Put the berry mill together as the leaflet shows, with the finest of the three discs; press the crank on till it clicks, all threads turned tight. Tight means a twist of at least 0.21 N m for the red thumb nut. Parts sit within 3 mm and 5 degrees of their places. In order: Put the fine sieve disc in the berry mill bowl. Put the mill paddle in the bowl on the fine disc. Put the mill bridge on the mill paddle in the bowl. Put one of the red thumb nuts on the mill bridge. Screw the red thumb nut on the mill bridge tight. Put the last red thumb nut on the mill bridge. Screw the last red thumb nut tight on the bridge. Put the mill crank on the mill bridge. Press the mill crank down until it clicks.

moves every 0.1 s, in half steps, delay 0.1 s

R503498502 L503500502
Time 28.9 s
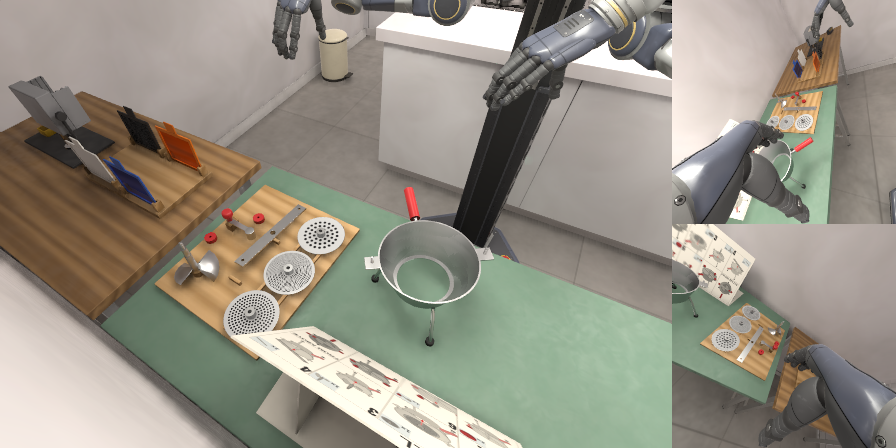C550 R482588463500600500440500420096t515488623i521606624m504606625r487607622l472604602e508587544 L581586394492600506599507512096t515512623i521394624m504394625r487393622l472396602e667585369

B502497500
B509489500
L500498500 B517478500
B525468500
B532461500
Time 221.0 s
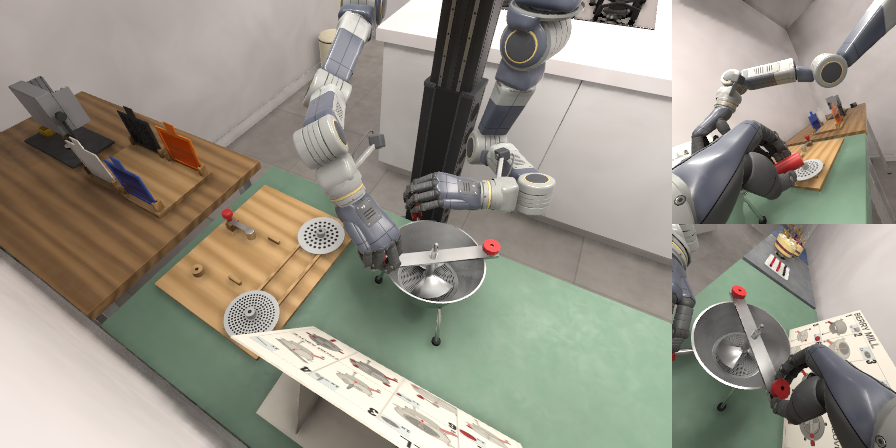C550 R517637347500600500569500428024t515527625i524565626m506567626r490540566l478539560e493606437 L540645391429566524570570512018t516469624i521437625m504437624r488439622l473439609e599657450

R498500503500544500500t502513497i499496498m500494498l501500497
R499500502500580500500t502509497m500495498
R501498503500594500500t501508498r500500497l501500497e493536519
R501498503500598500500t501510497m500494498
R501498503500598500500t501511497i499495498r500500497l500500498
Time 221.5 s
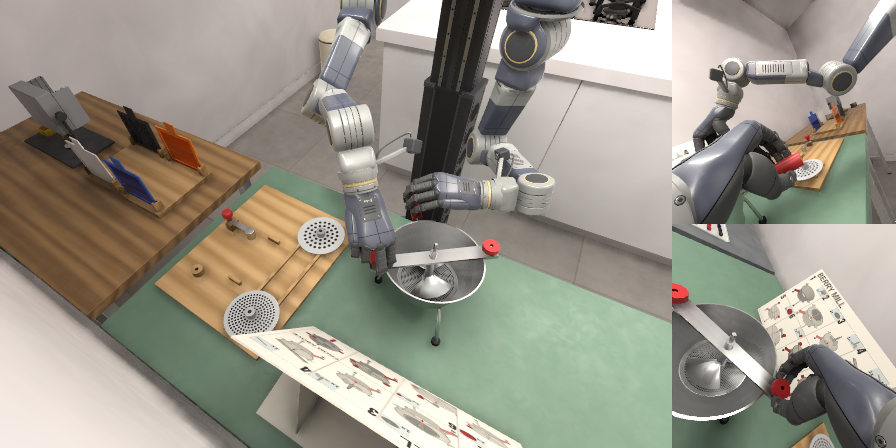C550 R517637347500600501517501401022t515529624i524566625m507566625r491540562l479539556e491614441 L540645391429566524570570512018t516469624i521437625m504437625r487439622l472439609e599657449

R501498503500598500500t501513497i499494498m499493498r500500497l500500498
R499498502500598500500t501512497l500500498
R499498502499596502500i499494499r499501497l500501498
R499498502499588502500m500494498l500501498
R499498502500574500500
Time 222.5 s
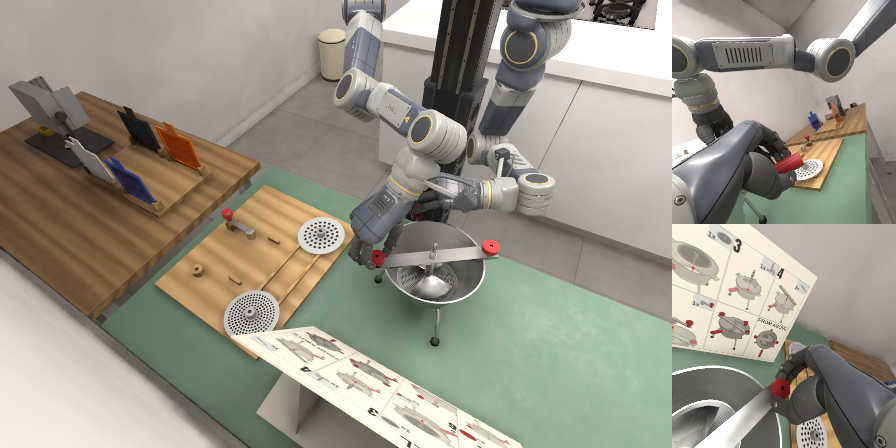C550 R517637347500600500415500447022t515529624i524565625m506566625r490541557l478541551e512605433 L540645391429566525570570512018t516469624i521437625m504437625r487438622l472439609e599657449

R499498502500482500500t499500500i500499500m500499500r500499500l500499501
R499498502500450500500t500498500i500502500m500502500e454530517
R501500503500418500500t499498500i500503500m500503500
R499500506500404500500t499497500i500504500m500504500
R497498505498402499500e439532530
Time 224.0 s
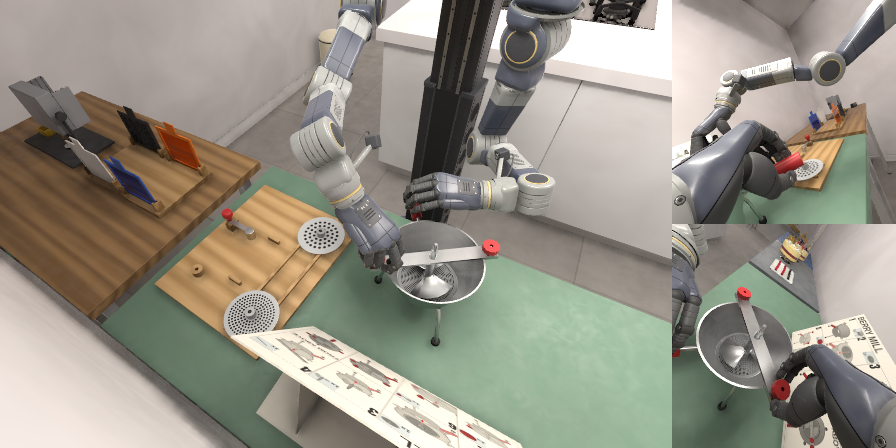C550 R517637347500600501573500432031t515524625i524570626m506570625r490540565l478539559e494604436 L540645391429566524570570512018t515469624i521437625m504437625r488438622l473439609e599657450

Rt500505500i500495500m500495500
R498498503499504502500t500506500
R498500503499506502500i500494500m500495500
R501500503500506500500t500500499i500494500m500494500
R501500503500506500500t500505499i500497499m500498499
R500500504500508500500t501510497i499496498m500496498r500500498l501500498
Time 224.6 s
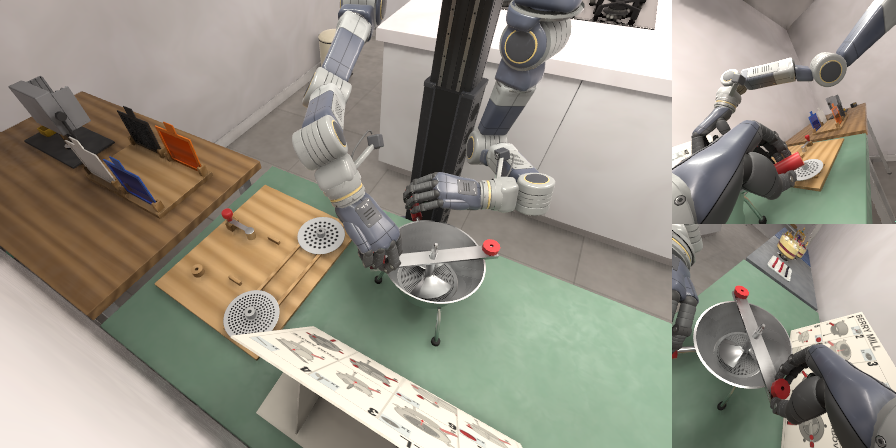C550 R517637347500600500571500429024t515526625i524565626m506566626r490540566l478539560e493605437 L540645391429566524570570512018t515469624i521437625m504437625r488438622l473439609e599657450

R498500503500514500500t502517496i499496498m500496497r500500497
R498498503500544500500t502515496m500495498l501500497
R498498503500578500500i499494499m499494498r500500497l501500497
R500498504498594499500t501511497i499495498m499494498r500500497
R501498503498598499500t501512497i499494498l500500498e506520509
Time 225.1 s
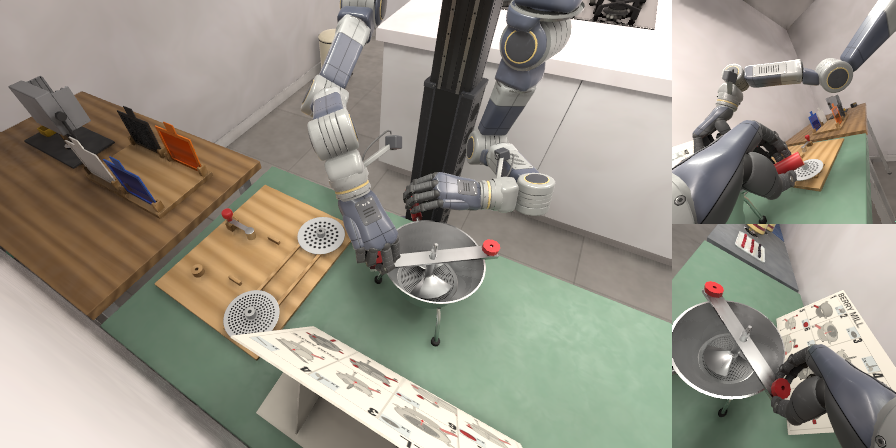C550 R517637347500600501543501410022t515529624i524565625m507566625r490540563l479539557e491612440 L540645391429566524570570512018t515469624i521437625m504437625r488438622l473439609e599657449

R499498502500598500500i499493498m500493498r500500497l500500498
R499498502500598500500l500500498
R499498502500598500500t502510498i499495499m500494498r500501497l500501498 Ll499501500
R499498502500596500500t502509498i499496499m500495498l500501498
R501498503500588500500
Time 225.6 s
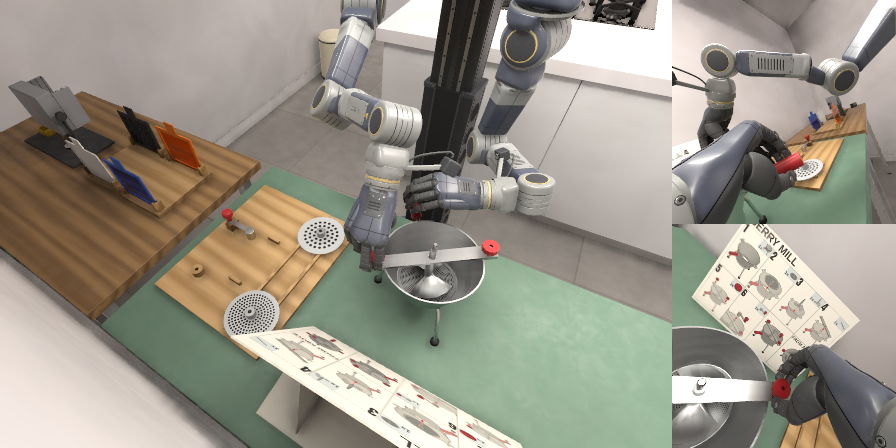C550 R517637347500600500455500411022t514528624i524564625m506566625r491540559l479539553e499613438 L540645391429566524570570512018t515469624i521437625m504437625r488438622l473439609e599657450

R501498503500574500500r499501499l500501499
R500498504499544502500r499501499l500501499
Lm500502500l500502500
R500498504500502500500
Rr500501499l500501499
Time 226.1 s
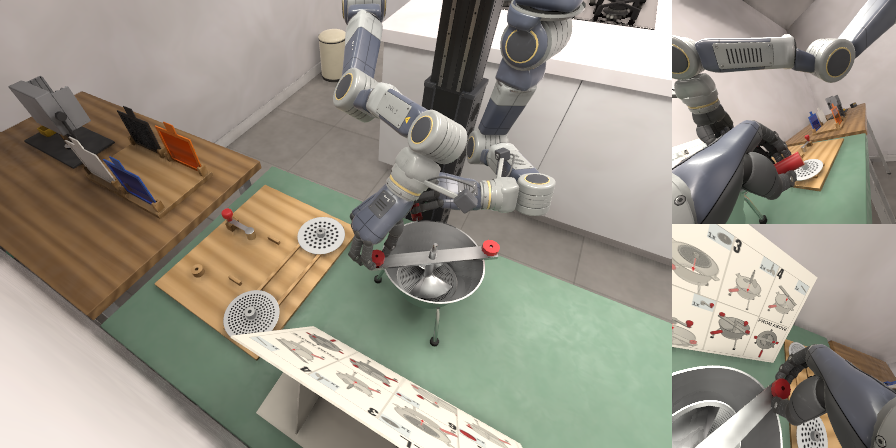C550 R517637347500600500415500447022t515528624i524565625m507566625r490541557l478541551e511605433 L541645391429566524570570512018t515469624i521437625m504437625r488438622l472439609e599657450

hold
R501498503500498500500t501507499i499497500m500496499
R501498503500494500500t500502500i500499500m500499500l500499500
R501498503500484500500t500499500i500501500m500501500r500499501l500499501
R498500503500450500500t500498500i500502500m500502500e450532516
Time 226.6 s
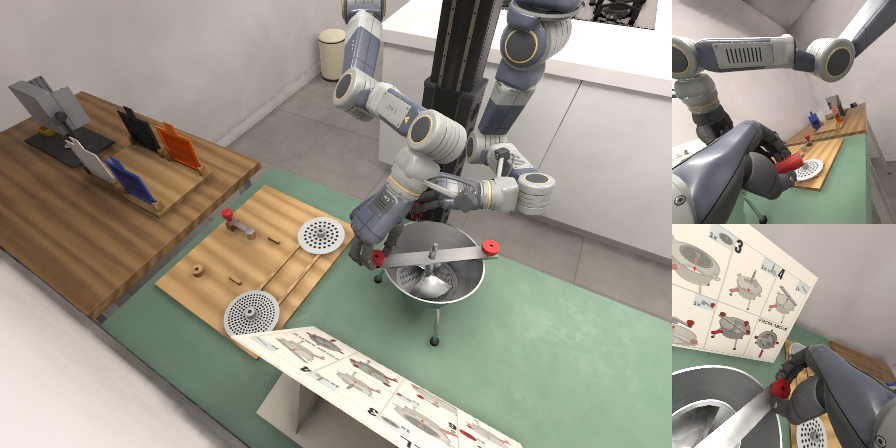C550 R517637347500600500416500445023t515528625i524565626m507566626r490542556l478542551e511605433 L540645391429566524570570512018t515469624i521437625m504437625r488438622l472439609e599657450

R498500503500418500500t500497500i500503500m500503500
R498500503501404498500t500497500i500503500m500503500
R500498504499402497500
R501498503498402499500r500500502l501500501
R501498503498402499500r500498503l500500503
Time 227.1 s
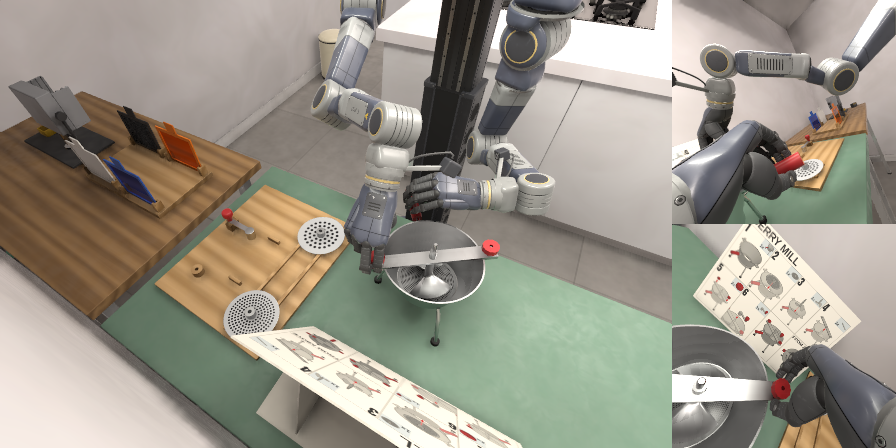C550 R517638347500600501473501404031t515524625i524569626m507570626r490541557l478541552e496615440 L540645391429566524570570512018t515469624i521437625m504437625r488438622l472439609e599657449

R499498502500400500500i500501500r500499506l501499503
R498498503500402500500r500499504l501497504
R499496502498412499500r500499503l501498503
R501496503498426499500r500500502l501499503
R502498504498456499500r500500502
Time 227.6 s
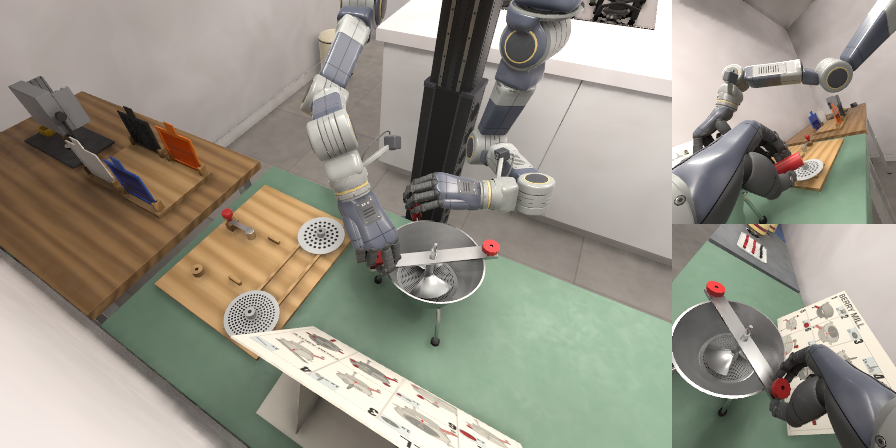C550 R517637347500600501558501419032t515523625i524570626m507570626r490539563l479539556e492609439 L540645391429566524570570512018t515469624i521437625m504437625r488438622l472439609e599657450

Rl500500502
R500500504500498500500r500500502
hold
Rr500501501l500501501
R501498503t500505500i500495500m500495500
R501498503500502500500t500506500i499494500m500494500
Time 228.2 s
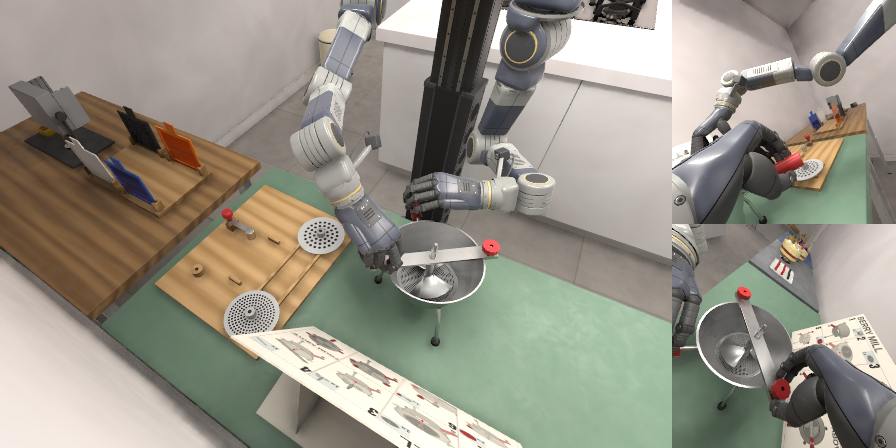C550 R517637347500600500573500432032t515523625i524570626m507570626r490540566l478539559e494605437 L540645391429566524570570512018t515469624i521437625m504437625r488438622l472439609e599657450

R500498504500506500500t500506500i499494500 Lt501489497m500503499l501502499
R500500504500508500500t500501500i500494500m500494500
R499500502500506500500t500504499i500497499m500497499
R498500503499506502500t501509498i499496499m500496498r500500499l501500499
R498500503499514502500t502516496i499495498m499495497r500500497l501500497
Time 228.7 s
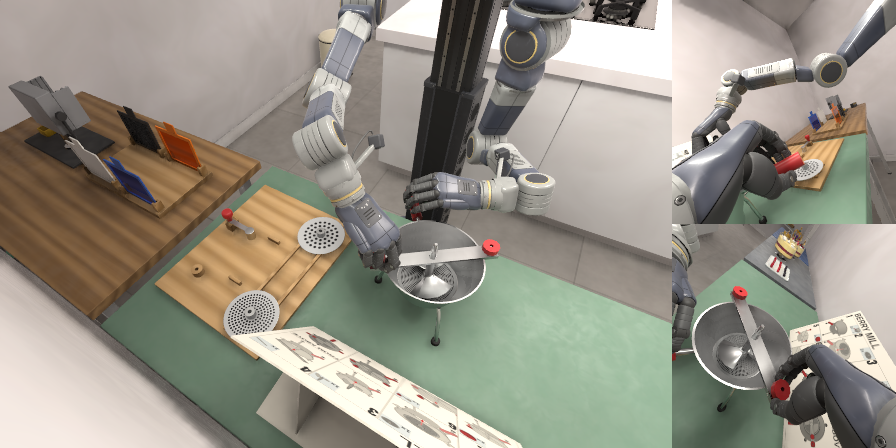C550 R517637346501600500570500429024t515526625i524564626m507565626r490540566l478539559e493606437 L540645391429566524570570512018t516469624i521437625m504437625r488438622l473439609e599657450

R498498503500544500500t502516496i499494498m499494497e482526517
R498498503500576500500i499493498m499493498r500500497
R501498503500590500500i499492498r500500497l500500498
R501498503500596500500l500500498
R501498503500598500500r500500497l500500498
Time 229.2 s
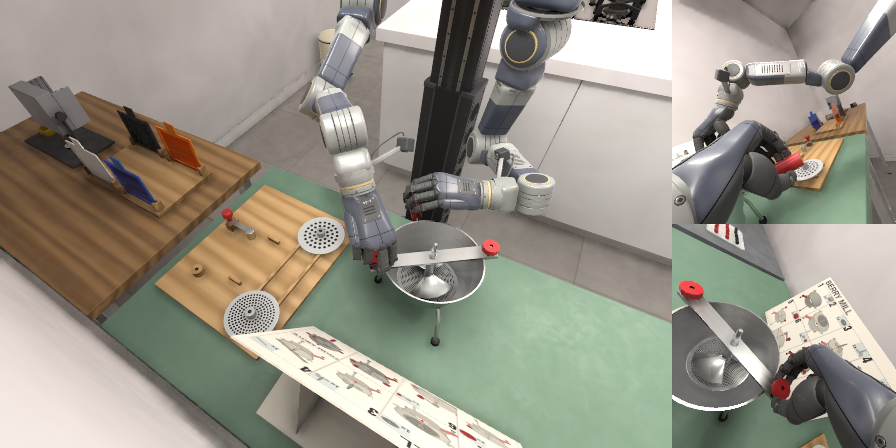C550 R517637347500600501528501404022t515528625i524565626m506565626r490540562l479539556e490613441 L540645391429566524570570512018t516469624i521437625m504437625r488438622l473439609e599657450

R501498503498598499500m500493497r500500497l501501498
R501498503498598499500
R501498503500596500500r500501497l500501498
R501498503500588500500
R501498503500576500500
